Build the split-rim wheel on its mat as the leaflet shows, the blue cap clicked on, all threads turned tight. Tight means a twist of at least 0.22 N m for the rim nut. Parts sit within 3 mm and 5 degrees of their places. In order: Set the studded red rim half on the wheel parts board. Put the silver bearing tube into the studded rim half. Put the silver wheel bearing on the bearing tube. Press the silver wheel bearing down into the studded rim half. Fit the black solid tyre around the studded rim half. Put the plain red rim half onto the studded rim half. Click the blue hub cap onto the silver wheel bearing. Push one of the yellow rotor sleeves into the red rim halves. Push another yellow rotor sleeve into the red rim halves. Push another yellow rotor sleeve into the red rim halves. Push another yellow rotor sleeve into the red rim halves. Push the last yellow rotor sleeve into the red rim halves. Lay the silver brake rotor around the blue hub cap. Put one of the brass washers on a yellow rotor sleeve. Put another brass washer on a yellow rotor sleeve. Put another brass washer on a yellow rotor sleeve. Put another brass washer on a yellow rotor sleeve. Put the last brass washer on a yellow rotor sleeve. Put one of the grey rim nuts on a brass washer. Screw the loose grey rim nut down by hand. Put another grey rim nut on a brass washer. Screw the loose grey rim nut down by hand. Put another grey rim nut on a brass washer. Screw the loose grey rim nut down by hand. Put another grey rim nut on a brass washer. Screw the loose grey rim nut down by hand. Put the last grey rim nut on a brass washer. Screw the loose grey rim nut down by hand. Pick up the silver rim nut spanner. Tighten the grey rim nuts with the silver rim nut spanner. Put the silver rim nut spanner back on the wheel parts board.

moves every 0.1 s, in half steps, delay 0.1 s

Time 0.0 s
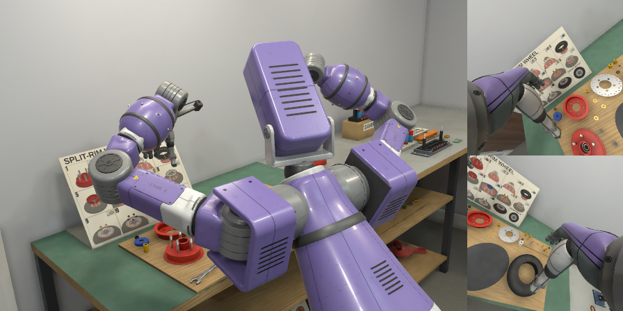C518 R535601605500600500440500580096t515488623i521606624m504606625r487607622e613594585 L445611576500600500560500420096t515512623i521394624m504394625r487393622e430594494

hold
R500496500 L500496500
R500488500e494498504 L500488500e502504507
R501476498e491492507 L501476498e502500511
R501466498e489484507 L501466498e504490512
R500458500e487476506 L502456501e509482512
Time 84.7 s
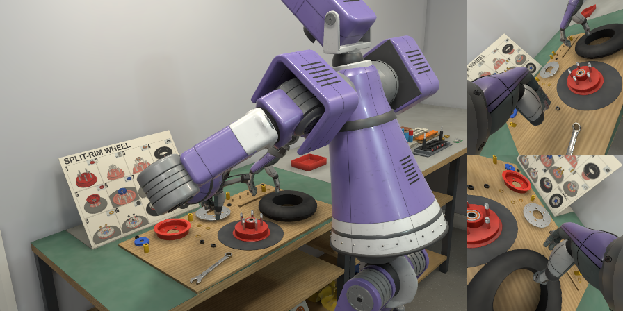C518 R520661627514599496405514527065t515506624i521587625m504587625r488588621e609590631 L478651557500600506523506403000t521455580i518453624m506456574r490460566e465584459

L471500472490498501500
L484500485
L494502497497500500500
hold
hold
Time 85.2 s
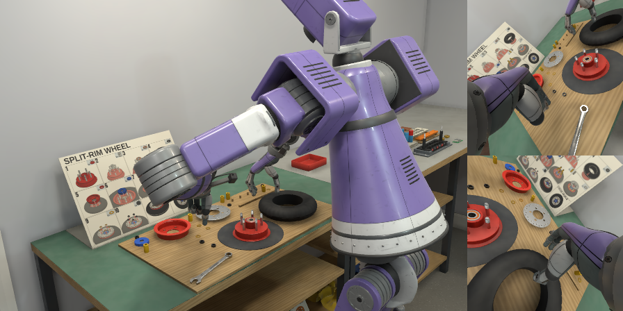C518 R520661627514599496405514527065t515506624i521587625m504587625r488588621e609590631 L473651551500600500524500403000t521455580i518453624m506456574r490460566e465581457

R500518500
R500536500
R501544499
R500538500
R501524501
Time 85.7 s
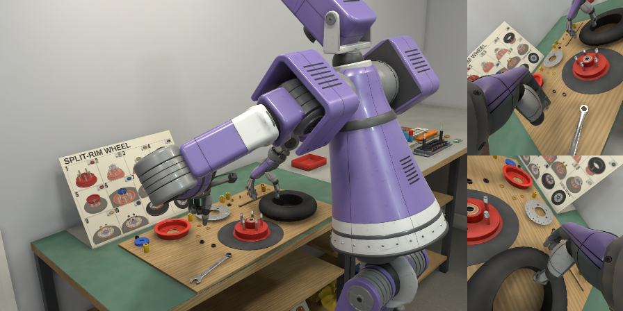C518 R520668627514599496405514527065t515506624i521587625m504587625r488588621e608594630 L473651552500600500524500403000t521455580i518453624m506456574r490460566e465581457

R500508500
hold
hold
Rt500504500i500497500m500497500r500497500
Rt500506500i500495500m500495500r500495500
Rt500506500m500495500r500495500
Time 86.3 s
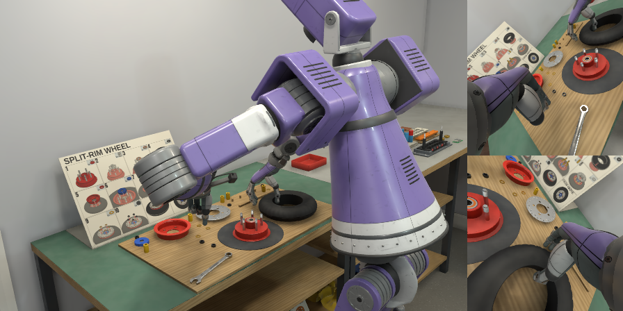C518 R520670627514599496405514527060t515509624i521584625m504585625r488586621e608594629 L473651552500600500524500403000t521455580i518453624m506456574r490460566e465581457

Rt500505500i500495500m500495500r500495500
Rt500505500i500495500m500495500r500495500
Ri500495500m500495500r500495500
Rt500504500i500495500m500495500r500495500
Rt500503500i500495500m500495500r500495500
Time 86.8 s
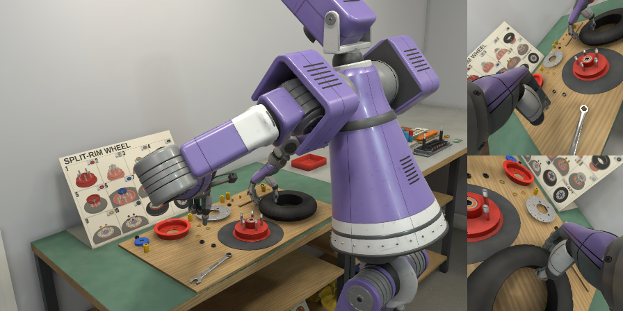C518 R520670627514599496405514527046t515516624i521577625m504578625r488578621e608594629 L473651552500600500524500403000t521455580i518453624m506456574r490460566e465581457

Rt500504500i500495500m500501500r500495500
Rt500510499i500495499m500497499r500495500
Rt502532491i500484496m500491497
Rt505549479i499473491m500484495
R499496501t506552476i499469490m500483495r500492498
R499484501t507552475i499467489m501481495
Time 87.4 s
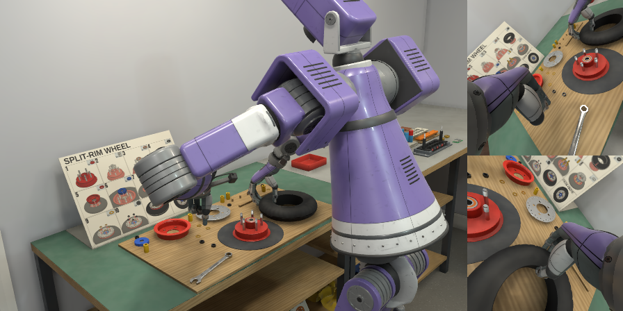C518 R520670627514599496405514527041t515520624i520575625m504576625r488573621e608594629 L473651552500600500524500403000t521455580i518453624m506456574r490460566e465581457

R497466500
R495444494500500500500t507552474
R489430485500498500500t505553473
R475428464500490497500
R459436440499484496500e456484511
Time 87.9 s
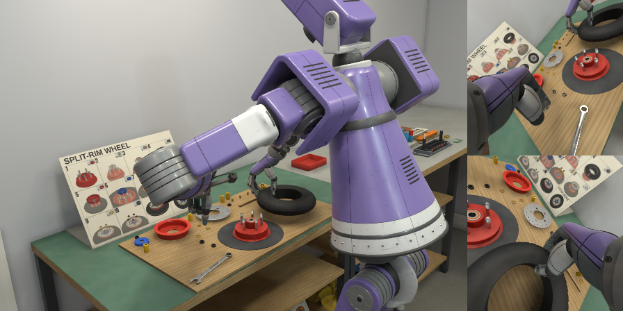C518 R519659625512599497404512526040t518519624i519575625m503575625r487568620e608590631 L473651552500600500524500403000t521455580i518453624m506456574r490460566e465581457

R446458424499480496500e436496505
R441474416500478497500e427506497
R440482414499478499500t502553473i501466488r501496500e424512491
R440484414497478497500e420510487
R441484416499478496500e416508482
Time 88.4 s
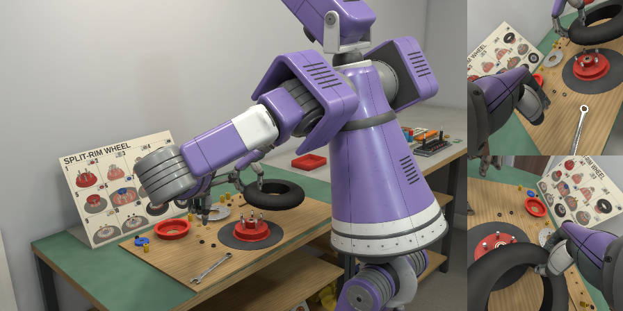C518 R504650605513599499401513507040t518519624i516575625m503575625r487568621e590592630 L473651552500600500524500403000t521455580i518453624m506456574r490460566e465581457

R441484416499478496500e415506478
R440490414499478496500t501553473r500498500e415506473
R444502419500480497500e421508467
R460532442499484499500e446518468
R480560469499492499500t500553473r500499500e476528474
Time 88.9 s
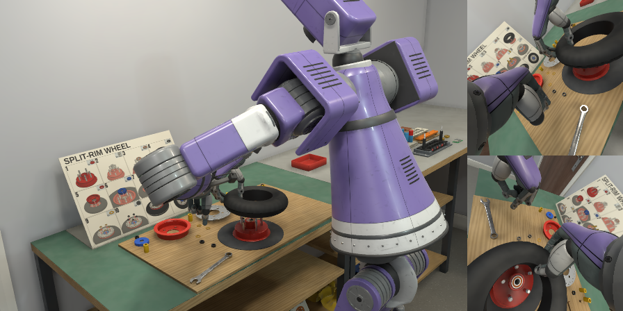C518 R489650583514599502402514488040t517519624i515575625m502575625r487568621e571595623 L473651552500600500524500403000t521455580i518453624m506456574r490460566e465581457

R495560491e494526481
R500544500e499518487
R501522501500500497500e500508494
R501506499i505466488r501496499e499500499
Re497496500
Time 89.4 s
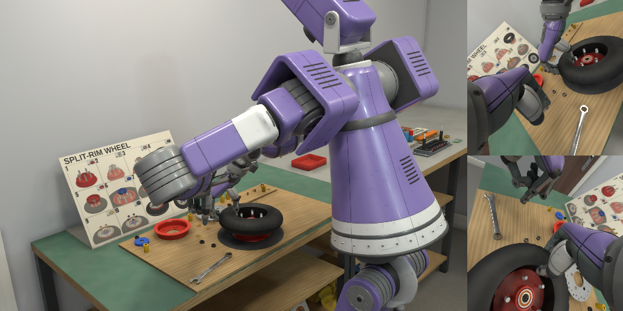C518 R487662581513599501402513485040t514519624i515575625m502575626r487569622e570600620 L473651552500600500524500403000t521455580i518453624m506456574r490460566e465581457

Rm502481494r501494498
R501496501t504552474i501467489r500492498
R506494503503500500500
R508490503507500505500
R511492503507500507500t506553474i498469490r500492498
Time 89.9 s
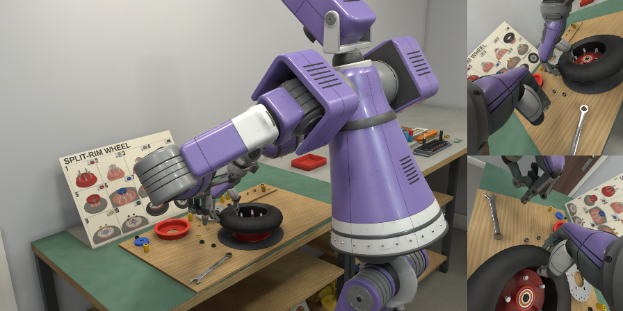C518 R488661582512599503402512486040t511519624i522573625m504576626r487570622e572600620 L473651552500600500524500403000t521455580i518453624m506456574r490460566e465581457

R508496503507502507500
R504504502
R499510499501500499500
R496512498t508553474i500469489
R493512498500500494500
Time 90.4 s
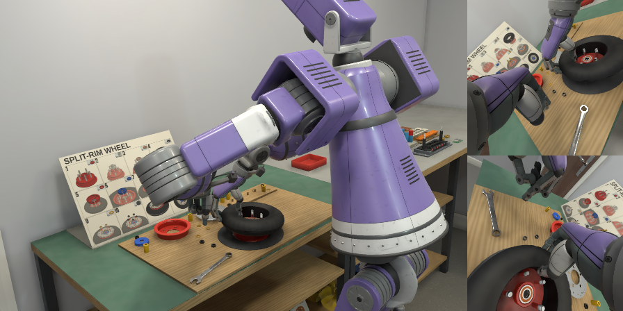C518 R489663582506600506401507487040t511519624i521574625m504576626r487570622e574602620 L473651552500600500524500403000t521455580i518453624m506456574r490460566e465581457

R494510500502500493500
R494510500503500492500
R496512498502500490500
R497516500503500489500t509553473m500481493
R499522501503500489500
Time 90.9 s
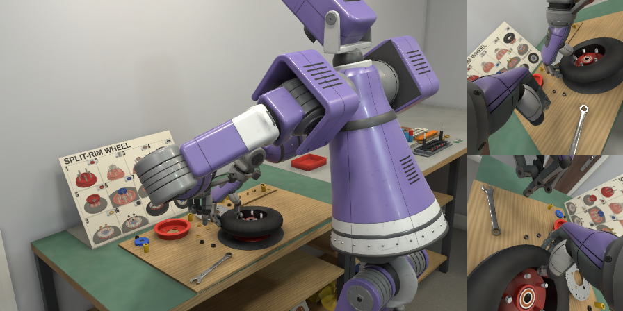C518 R487665582512599506402512487040t512519624i524573625m504576626r487569622e570602618 L473651551500600500524500403000t521455580i518453624m506456574r490460566e465581457

R500522500502500490500
R504516502502500493500
hold
hold
Rt507552473i495468488m501483494r501496500
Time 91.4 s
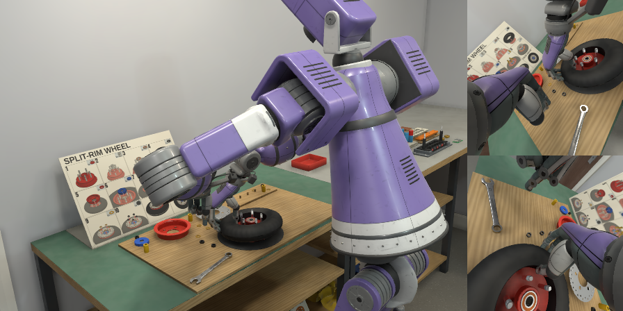C518 R487668582516598508402517487039t515520624i525574626m504574625r487568620e568603617 L473651551500600500524500403000t521455580i518453624m506456574r490460566e465581457

Li500498500
Lt500500508i499490503m500500504
Lt498508528i498471505m499496522
Lt496531543i501459504m499472544
Lt494554534i504453498m500448544
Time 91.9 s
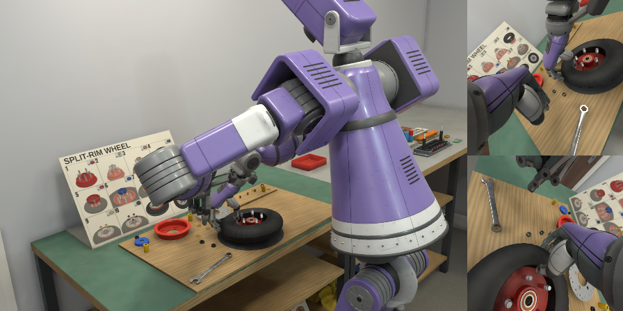C518 R487669582516598508402517487039t516520624i525574626m504574625r487567620e569603617 L473651552500600500524500403000t520458598i516435628m506456588r490460566e465581457

Ri495467487 Lt496544517i506467495m501444527
Lt498528501i504481496m501465507
Lt500511497i504493498m501483500
hold
Lt500503499
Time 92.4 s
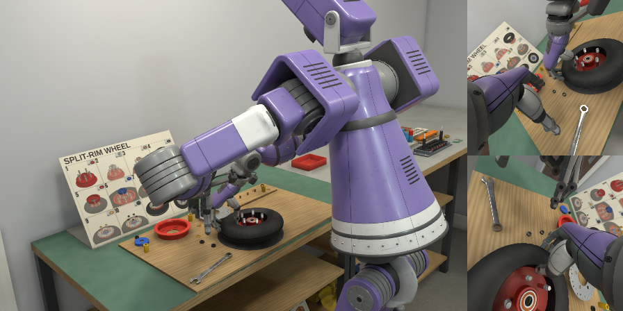C518 R488669582516598508402517487039t517520624i526574626m504574625r487567620e569603617 L473651552500600500524500403096t515510623i523394624m506396625r490460566e465581457

hold
hold
hold
Ri495466487
R499504501497500500500t504548480i495470490m501486496 Lt500494501i500502500m500502500
Rt501522495i495487497m500494499r500499500 Lt500487501i500507501m500508500
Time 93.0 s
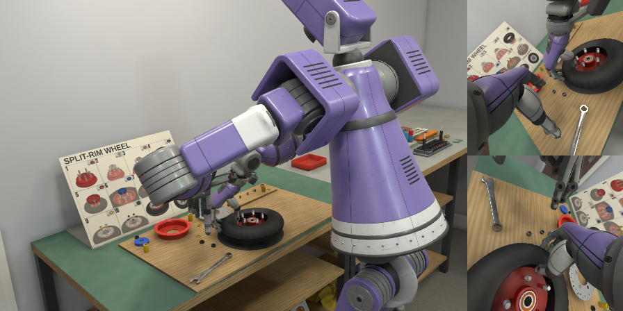C518 R488669582515598508402516487038t518519624i530572625m505573625r488567621e569603617 L473651552500600500524500403096t515511623i524395624m506394625r490460566e465581457

R499502501t499500500i495502500m499501500r500500499 Lt500484501i500512501m500512500
Rt500499500i499502500m500502500r500501500 Lt500486500i500514500m500512500
Rt500500499i500503500m500504500r500503500 Lt500487500i500512500m500512500
Rt500501499i500504500m500504500r500503500 Lt500486500i500512500m500512500
Rt499499499i500505500m500505500r500506500 Lt500486500i500513500m500512500
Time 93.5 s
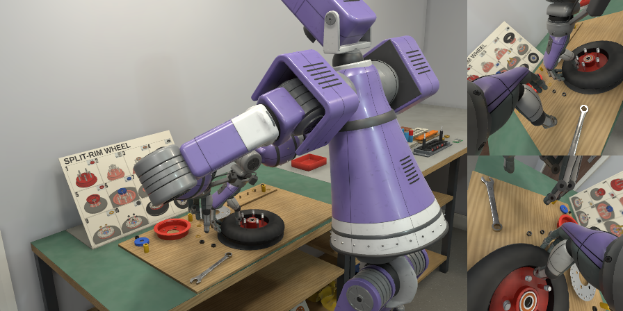C518 R488669582516598507402517487047t518515624i525576625m504576625r488569620e569603617 L473651552500600500524500403060t515488624i524414625m506413625r490460566e465581457

Rt498493499i498509500m500509500r500511501 Lt500488500i500512500m500512500
Rt497492500i497509500m500509501r500513501 Lt500491500i500512500m500512500
Rt498494500i497505500m500505500 Lt500499500i500505500m500511500
Rt499500500i498500500m500501500 Lt500499500i500505500m500505500
Rt500502500i498498500m500498500r500502500 Lt500502500i500501500m500500499
